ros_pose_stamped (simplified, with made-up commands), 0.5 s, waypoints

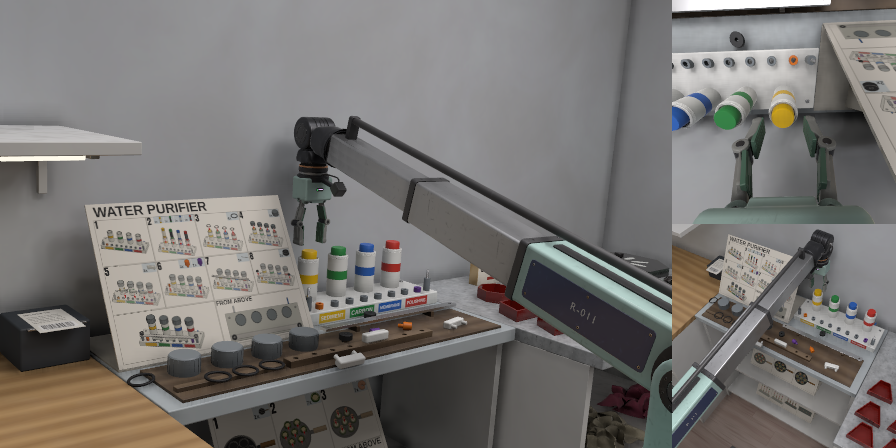R 988 -94 170, 0 -1 -100, -1 100 -1, 50. Base. Camera -327 943 495, 75 -64 -17, -64 -77 6
pose: {position: {x: 0.9885, y: -0.0939, z: 0.1703}, orientation: {x: -0.005, y: 1.000, z: -0.003, w: 0.001}}
gripper: {position: 0.0498}
base: {forward: 0.0000, left: 0.0000, turn_left: 0.000}

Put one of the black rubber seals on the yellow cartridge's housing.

pose: {position: {x: 0.9107, y: -0.0121, z: 0.2270}, orientation: {x: -0.154, y: 0.988, z: -0.001, w: -0.003}}
base: {forward: -0.0002, left: 0.0000, turn_left: 0.000}
